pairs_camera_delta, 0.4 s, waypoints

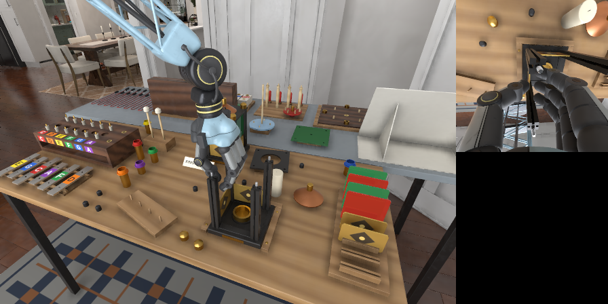R -16 63 649, 14 86 49, 91 8 -40, 8, tips 0 -17 175, 30 14 178, 0 14 178, -30 15 177. Base. Camera 541, -4 -85 -53

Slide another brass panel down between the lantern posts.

position x=+8 y=-77 z=-53 rotation rx=-0.5 ry=-2.6 rz=-1.6 grip=+4 thumb thumb_x=+0 thumb_y=-2 thumb_z=+1 index index_x=+0 index_y=+3 index_z=+0 middle middle_x=+0 middle_y=+2 middle_z=+0 ring ring_x=+0 ring_y=+1 ring_z=+0 | base forward=+0 left=+0 turn_left=+0.0
